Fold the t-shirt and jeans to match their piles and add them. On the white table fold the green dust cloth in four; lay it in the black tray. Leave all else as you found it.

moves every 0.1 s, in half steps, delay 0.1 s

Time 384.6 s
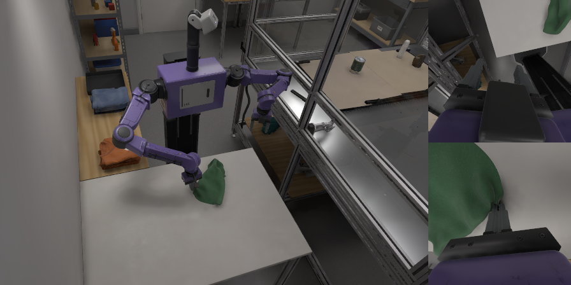C544 R498829499505600503413506451002e416747505 L583775561500600500400500510071e620736634

hold
hold
R497482500499498502500 L499500477500514500497
R496466499496494505500 L497502453500528500500
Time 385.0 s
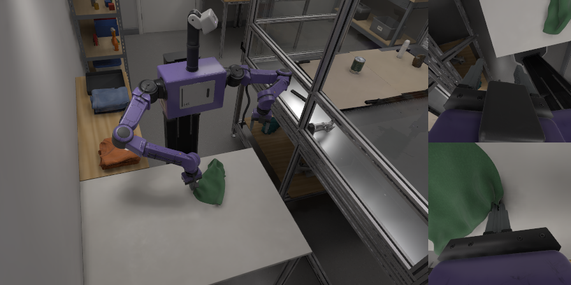C544 R498829499506600503413507451002e416747505 L583775560500600500401500511068e620736634

R494452498496492505500 L495502432500538500497
R494450495497490508500 L494504426500540500495
R491450496498490506500 L496504428500540500500
R491448496498490506500 L494504429498542499497
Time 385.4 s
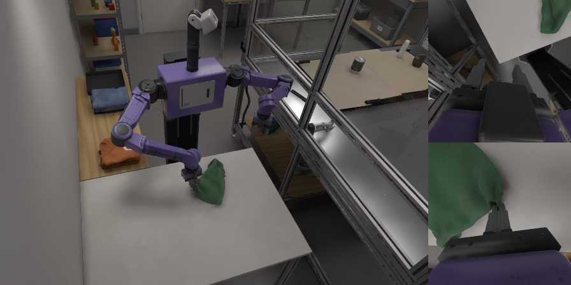C544 R497821498503600501415503447002e415743505 L582775550500600501405499531063e620739624

R490448497498490503500 L493504431498542499500
R491448496498490503500 L492504430498542499500
R489450495499488502500 L493506431500540500500
R489450495499486502500 L493508431500540500495
